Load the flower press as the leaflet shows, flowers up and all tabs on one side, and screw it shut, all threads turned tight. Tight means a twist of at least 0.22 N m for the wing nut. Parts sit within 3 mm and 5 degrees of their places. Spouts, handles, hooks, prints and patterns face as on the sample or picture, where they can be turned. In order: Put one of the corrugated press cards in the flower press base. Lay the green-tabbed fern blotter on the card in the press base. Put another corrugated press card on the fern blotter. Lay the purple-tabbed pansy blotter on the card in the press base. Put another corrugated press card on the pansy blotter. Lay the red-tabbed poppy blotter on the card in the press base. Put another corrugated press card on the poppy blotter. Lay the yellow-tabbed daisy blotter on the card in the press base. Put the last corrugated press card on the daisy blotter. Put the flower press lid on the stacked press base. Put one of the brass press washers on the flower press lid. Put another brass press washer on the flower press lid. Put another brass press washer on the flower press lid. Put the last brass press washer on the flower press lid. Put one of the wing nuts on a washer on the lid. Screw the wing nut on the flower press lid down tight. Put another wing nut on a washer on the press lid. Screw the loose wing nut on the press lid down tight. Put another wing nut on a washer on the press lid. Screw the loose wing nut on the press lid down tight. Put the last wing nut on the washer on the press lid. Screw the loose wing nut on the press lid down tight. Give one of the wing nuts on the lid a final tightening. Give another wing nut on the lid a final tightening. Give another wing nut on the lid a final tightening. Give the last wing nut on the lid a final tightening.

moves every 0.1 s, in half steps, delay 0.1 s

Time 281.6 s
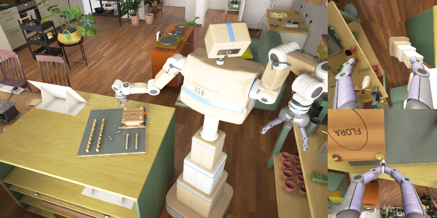C539 R410778611502595531400500505000t500493646i500509646e476722586 L606658392500600501420500560126t500575646i500426647e613598450

B549512471
B547511472
B544511474
B542511475
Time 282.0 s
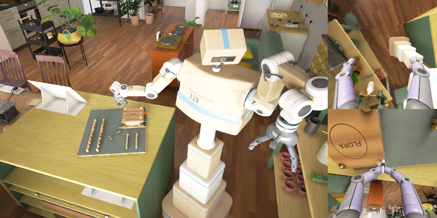C539 R409778605504595531401500514000t500493646i500509646e473722575 L587657372500600501425500566126t500575646i500426647e599598429

B538510477
B534508480
B528507483
B523506486
